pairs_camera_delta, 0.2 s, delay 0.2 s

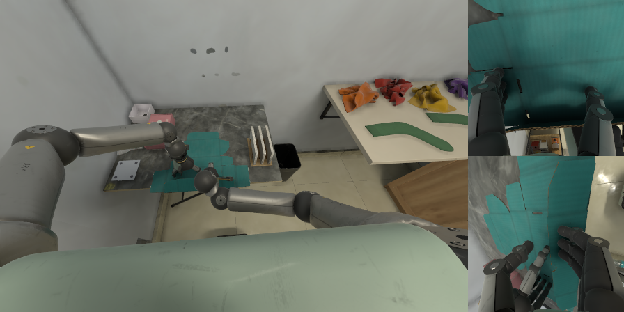R -106 97 763, -4 4 100, 4 100 -4, 39, tips 0 -30 145, 23 28 147, 0 27 147, -23 28 147. L -236 88 822, 0 53 85, 99 9 -5, 126, tips 0 76 145, 23 -74 147, 0 -74 146, -23 -75 146. Camera 753, 0 -55 -84

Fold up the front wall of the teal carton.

R: position x=+23 y=+9 z=-43 rotation rx=+0.8 ry=+0.4 rz=+0.4 grip=+1 thumb thumb_x=+0 thumb_y=+0 thumb_z=+0 index index_x=+0 index_y=+1 index_z=+0 middle middle_x=+0 middle_y=+0 middle_z=+0 ring ring_x=+0 ring_y=-5 ring_z=+0 | L: position x=-2 y=+10 z=+6 rotation rx=-0.7 ry=+0.6 rz=+0.3 grip=-8 thumb thumb_x=+0 thumb_y=-10 thumb_z=+4 index index_x=+0 index_y=+3 index_z=+1 middle middle_x=+0 middle_y=+7 middle_z=+3 ring ring_x=+0 ring_y=+13 ring_z=+4
